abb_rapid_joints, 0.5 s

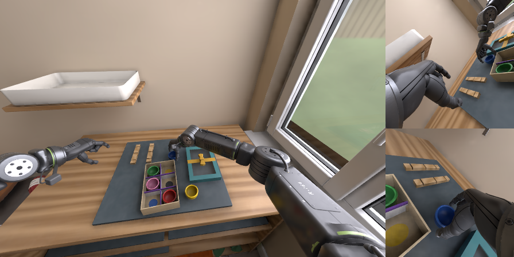R joints 72 16 -81 68 67 -48 30, 628 30 44, -10 20 -97, 89 46 0, 43, tips 13 1 105, 13 77 105, 5 37 62, -8 34 56, -18 33 50. L joints 108 84 -115 113 104 -18 -19, 533 296 183, 41 -24 -88, -71 53 -47, 37, tips 13 -6 105, 13 -72 106, 5 -37 62, -8 -34 56, -18 -33 50. Torso joints 607. Base. Camera 141 -10 553, 81 -11 -58, -13 -99 0
T_ROB_R: MoveAbsJ [72.2,16.5,-81.1,68.4,67.0,-48.4,30.1], vmax, fine, tool0;
T_ROB_R: g_MoveTo 42.8;
T_ROB_R: Set_thumb [12.8,1.3,104.5];
T_ROB_R: Set_index [12.9,76.9,105.3];
T_ROB_R: Set_middle [5.0,36.5,62.2];
T_ROB_R: Set_ring [-8.5,33.6,55.6];
T_ROB_R: Set_little [-17.6,32.5,50.3];
T_ROB_L: MoveAbsJ [108.0,83.8,-115.1,113.1,103.8,-17.8,-19.3], vmax, fine, tool0;
T_ROB_L: g_MoveTo 36.5;
T_ROB_L: Set_thumb [12.6,-5.5,104.6];
T_ROB_L: Set_index [12.8,-72.4,105.6];
T_ROB_L: Set_middle [5.1,-37.0,62.0];
T_ROB_L: Set_ring [-8.3,-33.5,55.6];
T_ROB_L: Set_little [-17.8,-32.8,49.8];
Set_torso [606.5];
Set_base [0.0,0.0,0.0];

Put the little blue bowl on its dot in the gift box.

T_ROB_R: MoveAbsJ [72.2,16.6,-81.2,68.8,66.7,-48.5,30.5], vmax, fine, tool0;
T_ROB_R: g_MoveTo 25.5;
T_ROB_R: Set_thumb [12.8,13.5,104.5];
T_ROB_R: Set_index [12.9,64.0,105.4];
T_ROB_R: Set_middle [5.0,37.3,62.3];
T_ROB_R: Set_ring [-8.6,34.0,55.9];
T_ROB_R: Set_little [-17.3,32.5,50.3];
T_ROB_L: g_MoveTo 36.3;
T_ROB_L: Set_thumb [12.7,-5.6,103.7];
T_ROB_L: Set_index [12.7,-71.9,105.5];
T_ROB_L: Set_middle [5.2,-37.0,62.1];
T_ROB_L: Set_ring [-8.4,-33.7,55.2];
T_ROB_L: Set_little [-18.4,-33.6,49.3];
